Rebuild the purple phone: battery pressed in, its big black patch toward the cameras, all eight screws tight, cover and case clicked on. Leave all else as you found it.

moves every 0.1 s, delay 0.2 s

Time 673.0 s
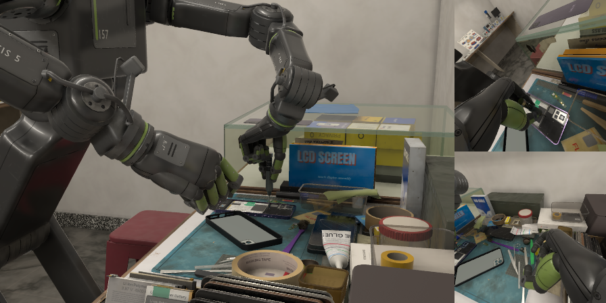C512 R492554424519577561595500470016t517525607i517569608m506544574r490540566l479539559e401478376 L520566501502600509561506421002t517466624i516444626m506455562r490456555l480462554e525492542

hold
hold
hold
hold
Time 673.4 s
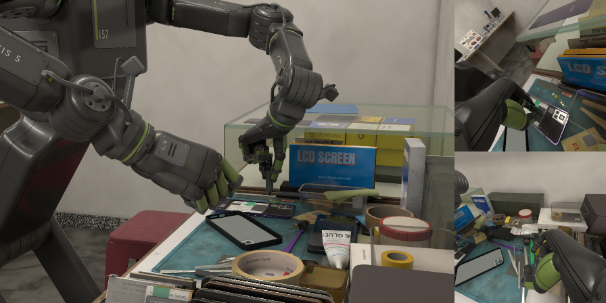C512 R492554424519577561595500470016t517525607i517569608m506544574r490540566l479539559e401478376 L520566501502600509561506421002t517466624i516444626m506455562r490456555l480462554e525492542

hold
hold
L499502502500506500500
L499502502500513500500
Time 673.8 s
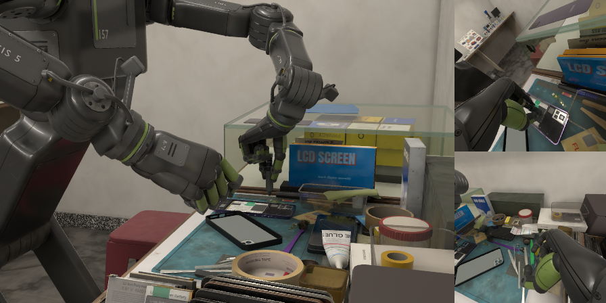C512 R492554424519577561595500470016t517525607i517569608m506544574r490540566l479539559e401478376 L520566501502600509561506421002t517466624i516444626m506455562r490456555l480462554e525492542

L499502502500518500500
L499502502500521500500
L499502502500523500500
L499502502500523500500
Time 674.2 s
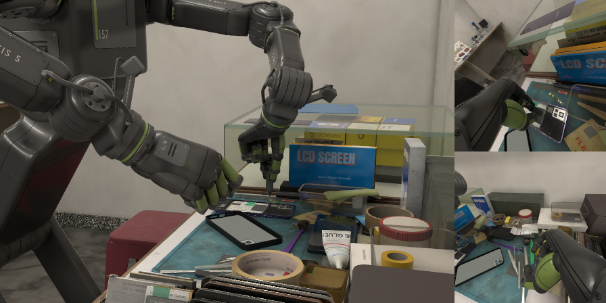C512 R492554424519577561595500470016t517525607i517569608m506544574r490540566l479539559e401478376 L520566502505600508540506409002t517466624i516444626m506455562r490456555l480462554e525491540

L499502502500522500500
L499502502500522500500
L499502502500523500500
L499502502500523500500
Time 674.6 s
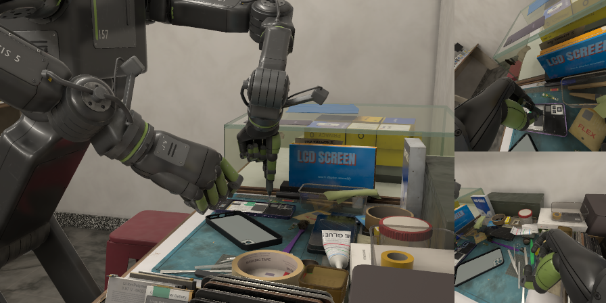C512 R492554424519577561595500470016t517525607i517569608m506544574r490540566l479539559e401478376 L520566502507600507513506401002t517466624i516444626m506455562r490456555l480462554e525489539

L499502502500523500500
L500502503500523500500
L500502502500522501500
L499502502500522501500
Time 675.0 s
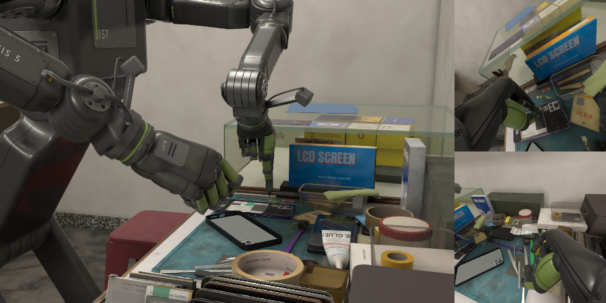C512 R492554424519577561595500470016t517525607i517569608m506544574r490540566l479539559e401478376 L520566502509599504479506402002t517466624i516444626m506455562r490456555l480462554e525486538

L499502502500520500500
L499502502500516500500
L499502502500509500500
hold
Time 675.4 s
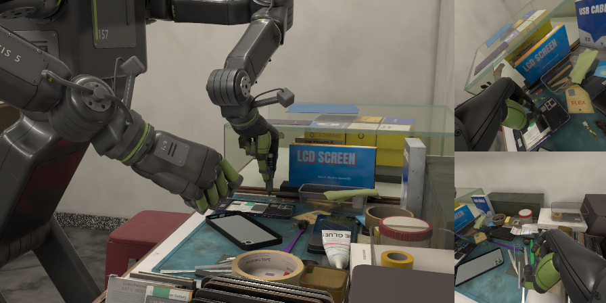C512 R492554424519577561595500470016t517525607i517569608m506544574r490540566l479539559e401478376 L521566502510600501449506414002t517466624i516444626m506455562r490456555l480462554e525482539

hold
L500502502
hold
hold
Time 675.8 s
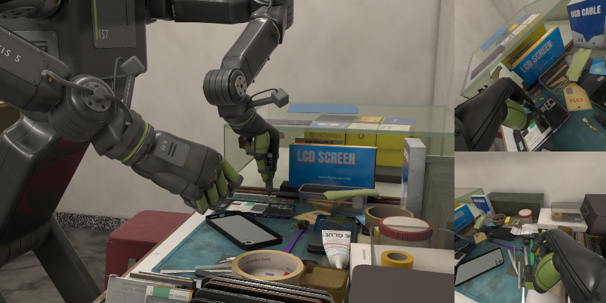C512 R492554424519577561595500470016t517525607i517569608m506544574r490540566l479539559e401478376 L521566502510599501447506415002t517466624i516444626m506455562r490456555l480462554e525482539

hold
hold
hold
hold
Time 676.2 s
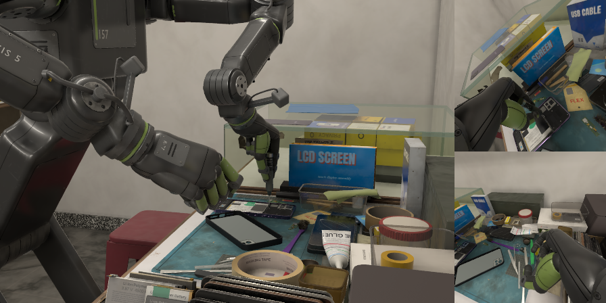C512 R492554424519577561595500470016t517525607i517569608m506544574r490540566l479539559e401478376 L521566503510600501447506415002t517466624i516444626m506455562r490456555l480462554e525482539

hold
hold
L499502501500507501500
L499502502500514501500
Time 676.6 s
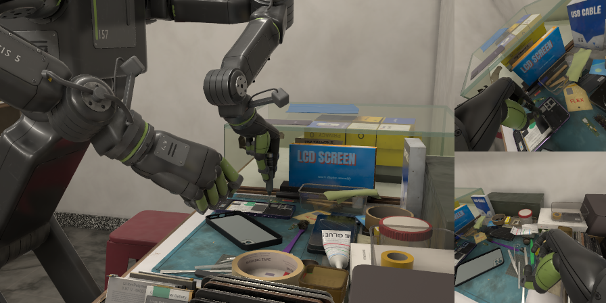C512 R492554424519577561595500470016t517525607i517569608m506544574r490540566l479539559e401478376 L521566503510599501447506415002t517466624i516444626m506455562r490456555l480462554e525482539

L499502502500518500500
L499502502500521500500e502498507
L500502502500522500500e502502512
L500502502500522500500e503505516
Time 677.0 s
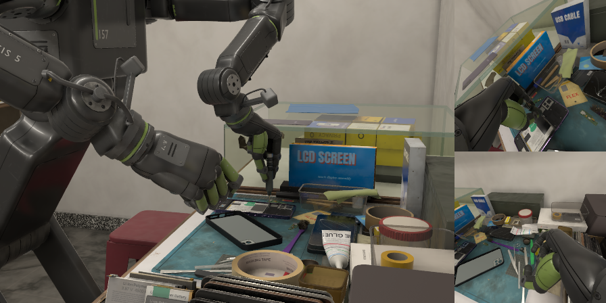C512 R492554424519577561595500470016t517525607i517569608m506544574r490540566l479539559e401478376 L521567502510600499431506428002t517466624i516444626m506455562r490456555l480462554e526480540

L500502502500523500500e503505518
L499502502500523501500
L499502502500522501500
L500502501500522500500
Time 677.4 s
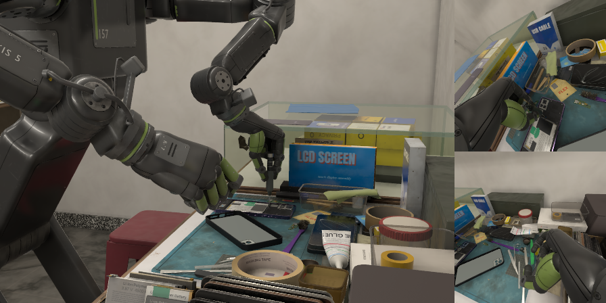C512 R492554424519577561595500470016t517525607i517569608m506544574r490540566l479539559e401477376 L521567503508600496409506458002t517466624i516444626m506455562r490456555l480462554e527480548

L500502501500523500500
L499502502500523500500
L499502502500523500500
L500502502500522500500e501495519
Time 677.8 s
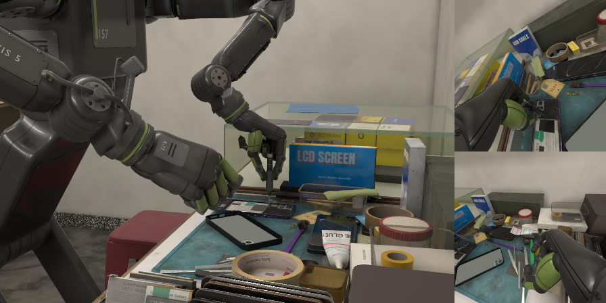C512 R492554424519577561595500470016t517525607i517569608m506544574r490540566l479539559e401477376 L521567502507600493401506486002t517466624i516444626m506455562r490456555l480462554e528476551

L500502502500520501500e500503525
L500502502500516501500e500506525
L499502502500509500500
hold
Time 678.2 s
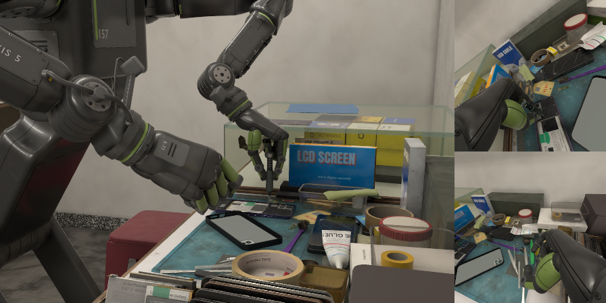C512 R492554424519577561595500470016t517525607i517569608m506544574r490540566l479539559e401477376 L522567502504600492401505516002t517466624i516444626m506455562r490456555l480462554e528474559

L498502501500501500500
hold
hold
hold
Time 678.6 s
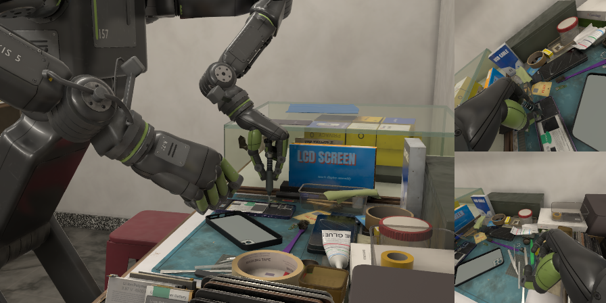C512 R492554424519577561595500470016t517525607i517569608m506544574r490540566l479539559e401477376 L522567502504600491403506521002t517466624i516444626m506455562r490456555l480462554e528474563

hold
hold
hold
hold
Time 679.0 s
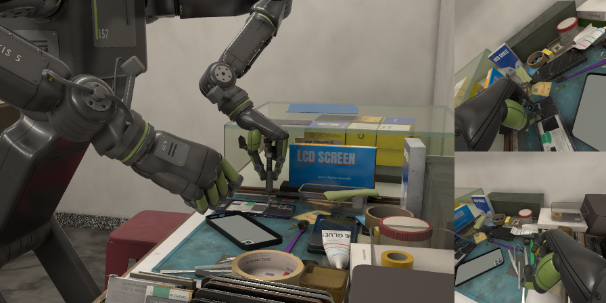C512 R492554424519577561595500470016t517525607i517569608m506544574r490540566l479539559e401477376 L522567502504600491403506522002t517466624i516444626m506455562r490456555l480462554e528474563

hold
hold
L499500502e500504504
L500498502e500506508
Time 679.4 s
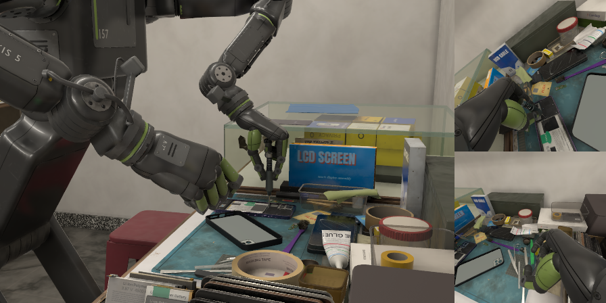C512 R492554424519577561595500470016t517525607i517569608m506544574r490540566l479539559e401477376 L522567502504600491403506522002t517466624i516444626m506455562r490456555l480462554e528474563

L500495501e499505509
L500493501500499500500e499503506
L499495501500492500500
L498498502499484500500
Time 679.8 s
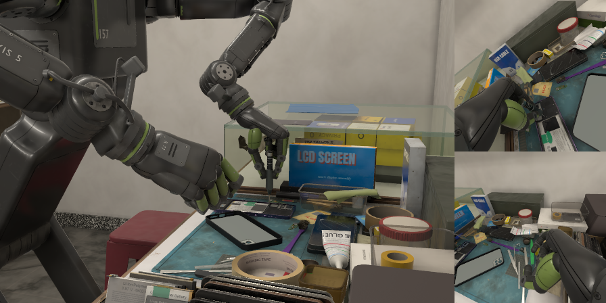C512 R492554424519577561595500470016t517525607i517569608m506544574r490540566l479539559e401477376 L522565502504600492402506521002t517466624i516444626m506455562r490456555l480462554e528476566

L498499501499475500500
L499498501500466500500e500517474
L499498500500457500500e498518465
L498499500500450500500e497515463
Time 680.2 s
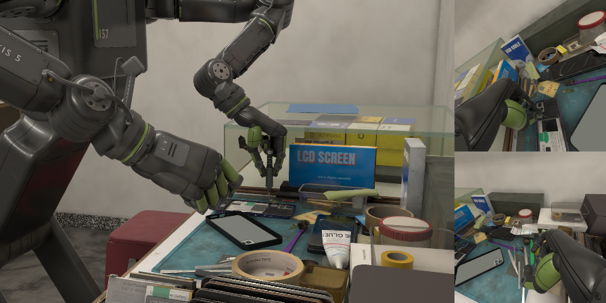C512 R492554424519577561595500470016t517525607i517569608m506544574r490540566l479539559e401477376 L521565503506600492400505492002t517466624i516444626m506455562r490456555l480462554e528480562

L497499501500446500500e495509462
L498498500500445500500e495508470
L499498500500446500500e495503476
L498499500500445501500e496499480
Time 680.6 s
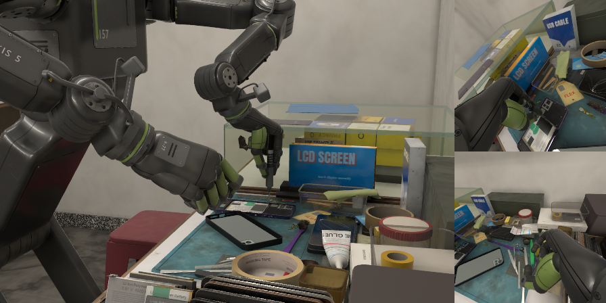C512 R492555424519577561595500470016t517525607i517569608m506544574r490540566l479539559e401478376 L521564502510600499440506420002t517466624i516444626m506455562r490456555l480462554e526487545

L499498500500446500500e497498485
L499499499500446500500e498502492
L499499499499445500500
L499500500499445500500
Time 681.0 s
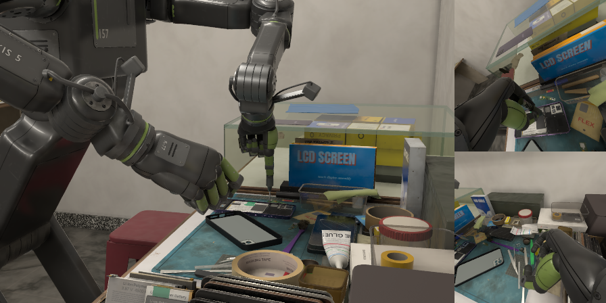C512 R492554424519577561595500470016t517525607i517569608m506544574r490540566l479539559e401477376 L521564502507599507516506401002t517466624i516444626m506455562r490456555l480462554e525487539

L500500501500446501500
L501500500500446501500
L501501500500445500500
L500501501500447499500
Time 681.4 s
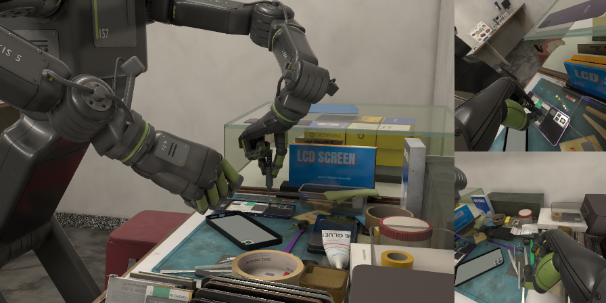C512 R492554424519577561595500470016t517525607i517569608m506544574r490540566l479539559e401477376 L521564501499600510583506445002t517466624i516444626m506455562r490456555l480462554e525492547

L500500501499454499500
L500499501499461500500
L500499501499471500500
L500500501500480500500
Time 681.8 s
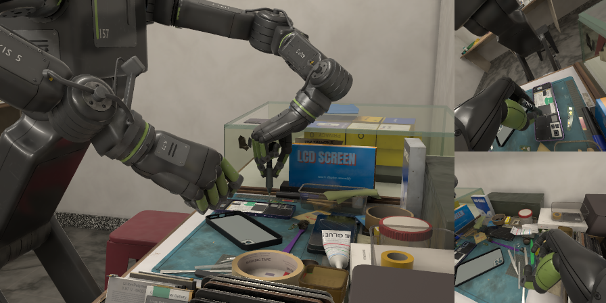C512 R492554424519577561595500470016t517525607i517569608m506544574r490540566l479539559e401477376 L521565501494600508600505505002t517466624i516444626m506455562r490456555l480462554e526494559

L500500501500489500500
L499499501
hold
hold
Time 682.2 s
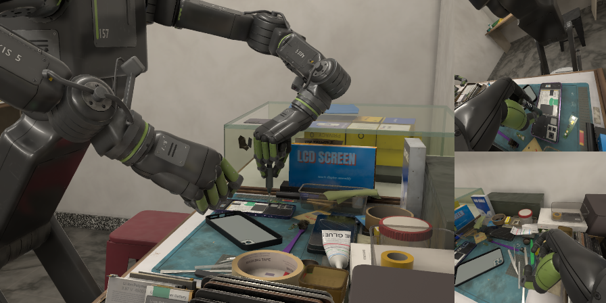C512 R492554424519577561595500470016t517525607i517569608m506544574r490540566l479539559e401477376 L521565501492599506595506531002t517466624i516444626m506455562r490456555l480462554e525495568

L500501502
L500503502
L499503501
L499502501
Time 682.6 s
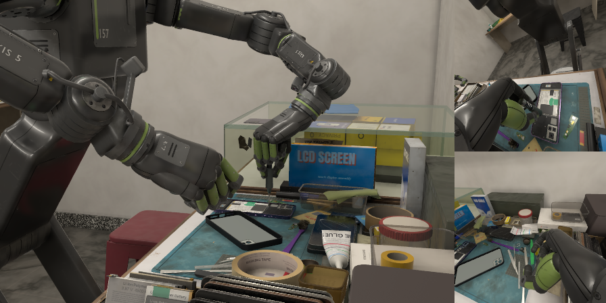C512 R492554424519577561595500470016t517525607i517569608m506544574r490540566l479539559e401477376 L521565501492600506595506530002t517466624i516444626m506455562r490456555l480462554e525495568

L499501501
L500501501
L500502501
hold
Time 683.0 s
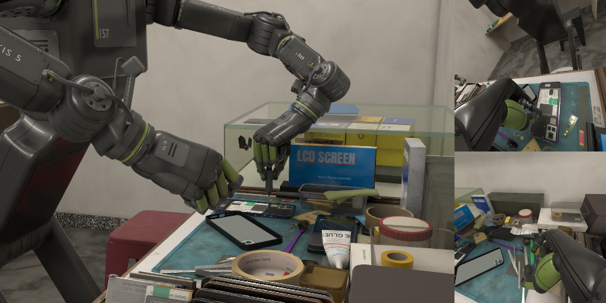C512 R492554424519577561595500470016t517525607i517569608m506544574r490540566l479539559e401477376 L521566501492600506595506530002t517466624i516444626m506455562r490456555l480462554e525496568

L499502502
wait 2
L499502502500506500500
L499502502500513500500
L499502502500518500500
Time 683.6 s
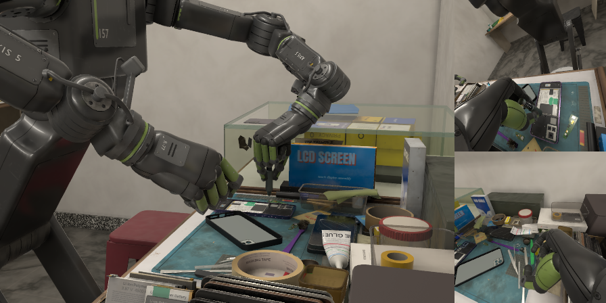C512 R492554424519577561595500470016t517525607i517569608m506544574r490540566l479539559e401477376 L521566501492600506595506529002t517466624i516444626m506455562r490456555l480462554e525496566

L499502502500521500500
L499502502500523500500
L499502502500523500500
L499502502500523499500
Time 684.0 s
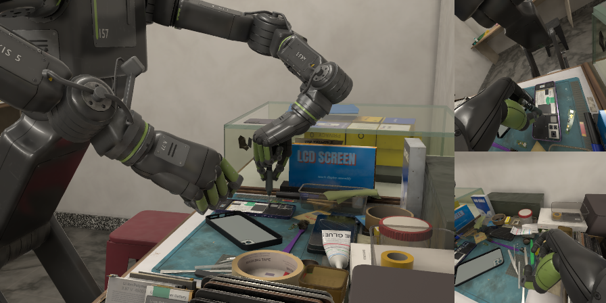C512 R492554424519577561595500470016t517525607i517569608m506544574r490540566l479539559e401477376 L521566501493600507600506507002t517466624i516444626m506455562r490456555l480462554e525496561

L499502502500522499500
L499502502500522500500
L499502502500523500500
L499502502500523500500
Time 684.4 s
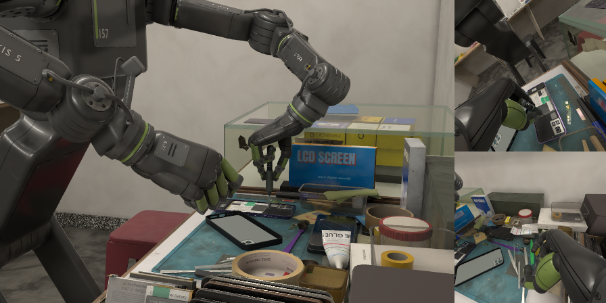C512 R492554424519577561595500470016t517525607i517569608m506544574r490540566l479539559e401477376 L521566501497600509595505470002t517466624i516444626m506455562r490456555l480462554e525495551

L498502501500523500500
L498502502501522500500
L499502502500522500500
L499502502500520500500
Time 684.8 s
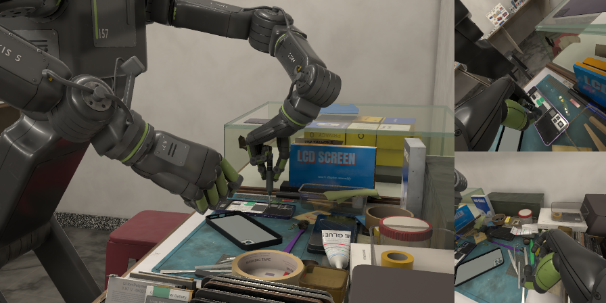C512 R492554424519577561595500470016t517525607i517569608m506544574r490540566l479539559e401477376 L520566501500600509580506440002t517466624i516444626m506455562r490456555l480462554e525493545

L499502502500516500500
L499502501500509500500
L499502501500504500500
hold
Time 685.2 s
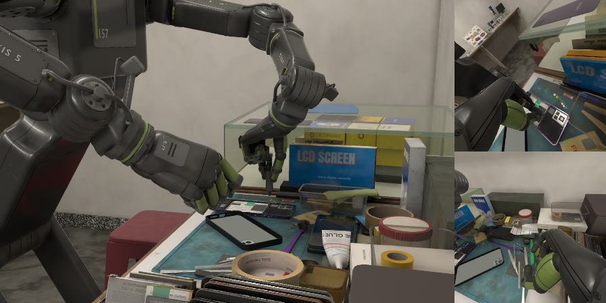C512 R492554424519577561595500470016t517525607i517569608m506544574r490540566l479539559e401477376 L520566501502600509564506423002t517466624i516444626m506455562r490456555l480462554e525492543

hold
hold
hold
hold
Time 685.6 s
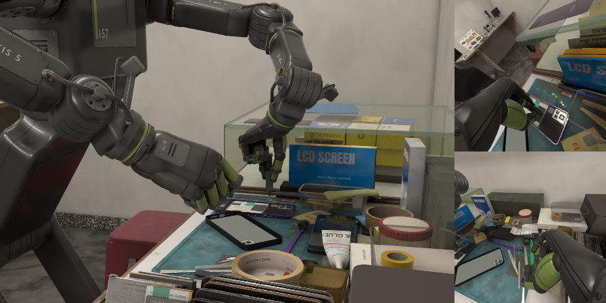C512 R492554424519577561595500470016t517525607i517569608m506544574r490540566l479539559e401477376 L520566501503600509561506421002t517466624i516444626m506455562r490456555l480462554e525492542

hold
hold
hold
hold
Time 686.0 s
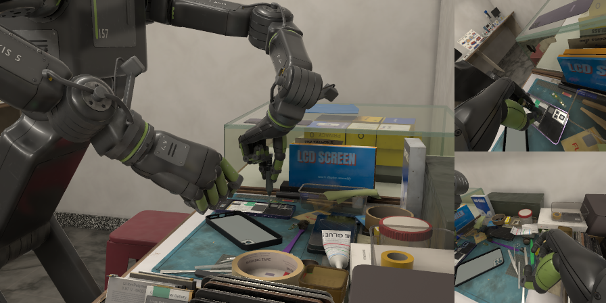C512 R492554424519577561595500470016t517525607i517569608m506544574r490540566l479539559e401477376 L520566501503600509561506421002t517466624i516444626m506455562r490456555l480462554e525492542

L499502502500506500500
L499502502500513500500
L499502502500518500500
L499502502500521500500
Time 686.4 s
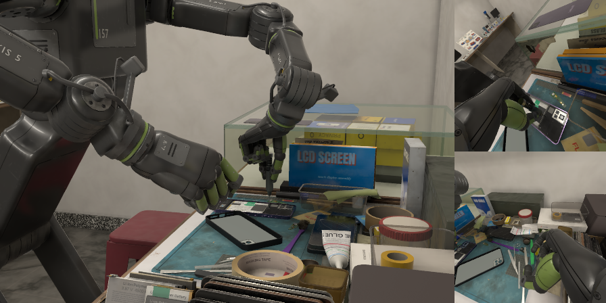C512 R492554424519577561595500470016t517525607i517569608m506544574r490540566l479539559e401477376 L520566501503600509558506419002t517466624i516444626m506455562r490456555l480462554e525492542

L499502502500523500500
L499502502500523500500
L499502503500522500500
L499502503500522500500
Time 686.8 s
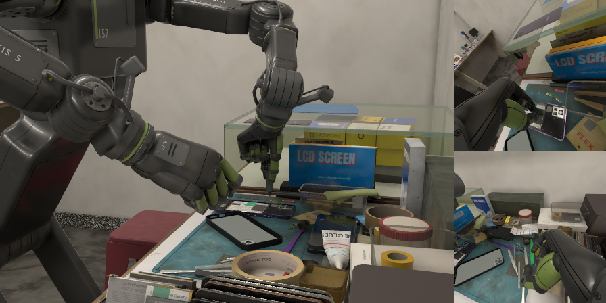C512 R492554424519577561595500470016t517525607i517569608m506544574r490540566l479539559e401477376 L520566502506600508532506405002t517466624i516444626m506455562r490456555l480462554e524490540

L499502502500523501500
L500502502500523501500
L500502502500522500500
L499502502500522500500
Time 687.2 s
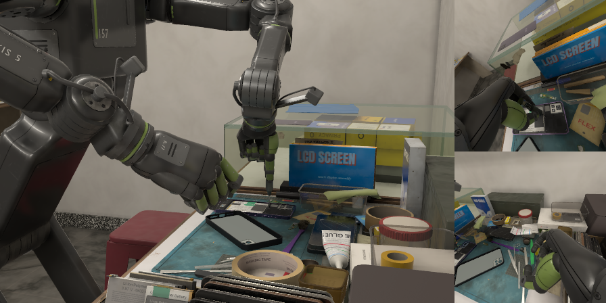C512 R492554424519577561595500470016t517525607i517569608m506544574r490540566l479539559e401477376 L520566502508600505496506400002t517466624i516444626m506455562r490456555l480462554e525487539

L499502502500523500500
L499502502500522500500
L499502502500520500500
L499502502500516501500
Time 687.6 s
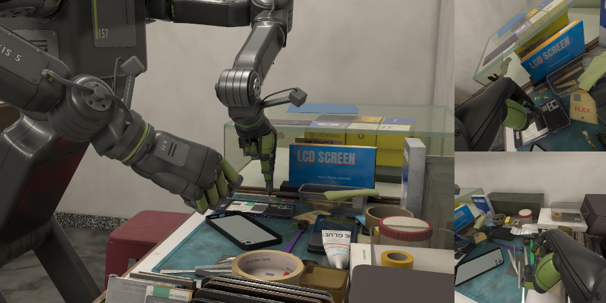C512 R492554424519577561595500470016t517525607i517569608m506544574r490540566l479539559e401477376 L521567502509600503468506406002t517466624i516444626m506455562r490456555l480462554e525484539

L499502502500510501500
hold
hold
hold
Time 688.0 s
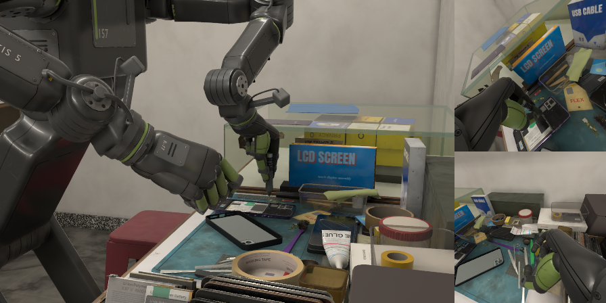C512 R492554424519577561595500470016t517525607i517569608m506544574r490540566l479539559e401477376 L521567502509600501447506415002t517466624i516444626m506455562r490456555l480462554e525482539

hold
hold
hold
hold
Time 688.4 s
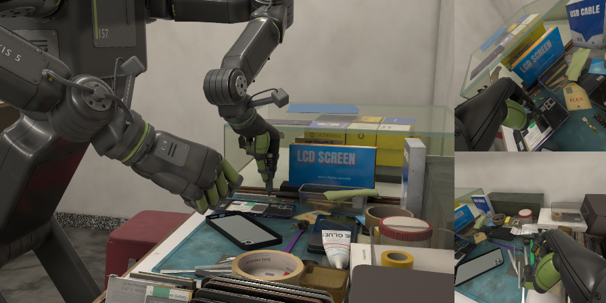C512 R492554424519577561595500470016t517525607i517569608m506544574r490540566l479539559e401477376 L521567502509600501446506416002t517466624i516444626m506455562r490456555l480462554e525482539

hold
hold
hold
L500502502500506500500
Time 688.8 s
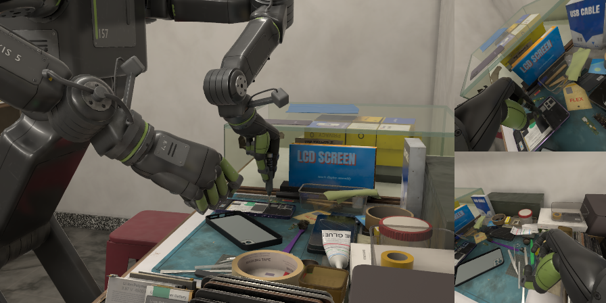C512 R492554424519577561595500470016t517525607i517569608m506544574r490540566l479539559e401477376 L521567502509600501446506416002t517466624i516444626m506455562r490456555l480462554e525482539

L500502502500513500500
L499502503500518500500
L499502503500521500500e502498507
L500502503500523500500e503502512
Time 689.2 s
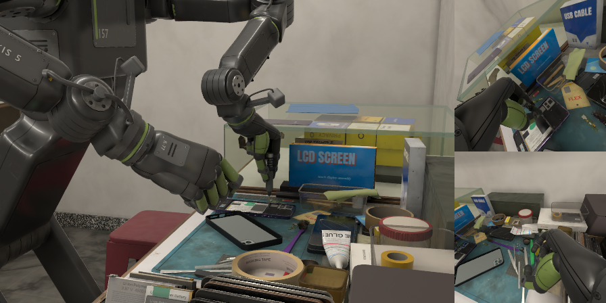C512 R492554424519577561595500470016t517525607i517569608m506544574r490540566l479539559e401477376 L521567502510600500439506421002t517466624i516444626m506455562r490456555l480462554e526480540

L500502502500523501500e502506516
L500502502500522500500e503506517
L500502502500522500500
L499502502500523500500
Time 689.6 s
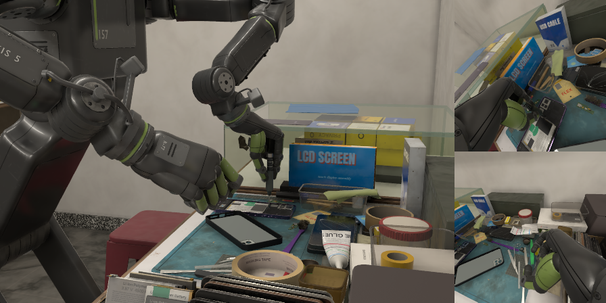C512 R492554424519577561595500470016t517525607i517569608m506544574r490540566l479539559e401478376 L521567503509600497415506447002t517466624i516444626m506455562r490456555l480462554e527480547

L499502501500523500500
L499502501500522500500
L500502501500522501500
L500502502500523501500e501493517
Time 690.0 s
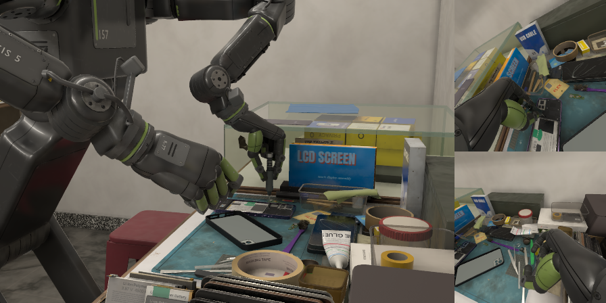C512 R492554424519577561595500470016t517525607i517569608m506544574r490540566l479539559e401478376 L521567503508600494403506478002t517466624i516444626m506455562r490456555l480462554e528476551

L500502502500522500500e501501525
L499502502500520500500e500507527
L499502502500516500500e499508525
L499502502500510500500
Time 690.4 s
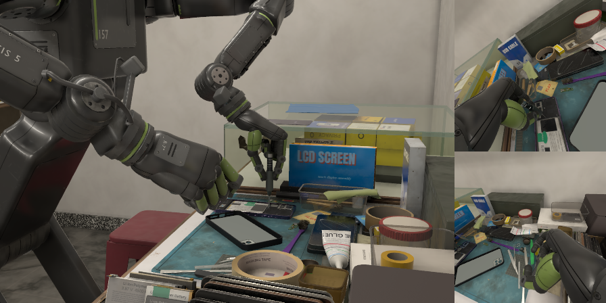C512 R492554424519577561595500470016t517525607i517569608m506544574r490540566l479539559e401478376 L522567502505600492400506506002t517466624i516444626m506455562r490456555l480462554e528474558

hold
hold
hold
hold
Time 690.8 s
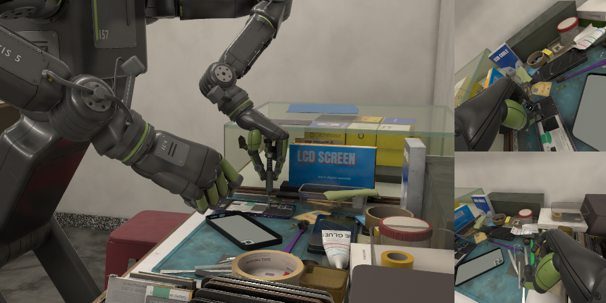C512 R492554424519577561595500470016t517525607i517569608m506544574r490540566l479539559e401478376 L522567502504600491403506522002t517466624i516444626m506455562r490456555l480462554e528475564

L499502502
hold
hold
hold
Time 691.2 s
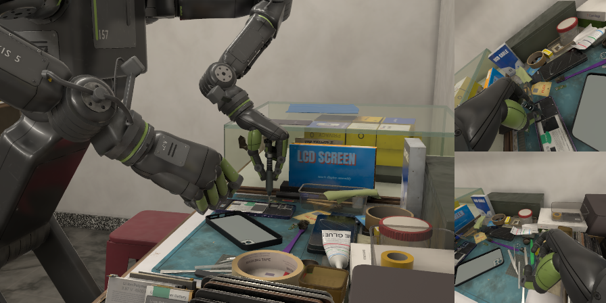C512 R492554424519577561595500470016t517525607i517569608m506544574r490540566l479539559e401478376 L522567502504600491403506522002t517466624i516444626m506455562r490456555l480462554e528475564

hold
hold
L499500502e499505504
L499498502e499506507
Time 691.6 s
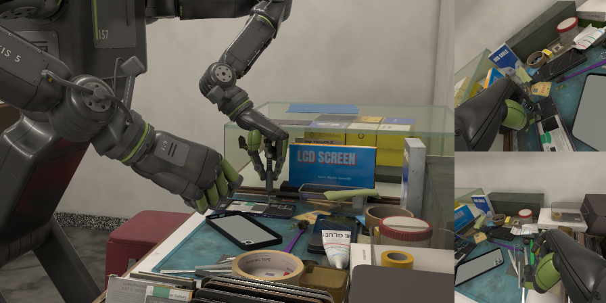C512 R492554424519577561595500470016t517525607i517569608m506544574r490540566l479539559e401478376 L522567502504600491403506522002t517466624i516444626m506455562r490456555l480462554e528476564

L500495502e499505508
L500493501500499500500e499503506
L499495501500493500500
L499497501500486500500
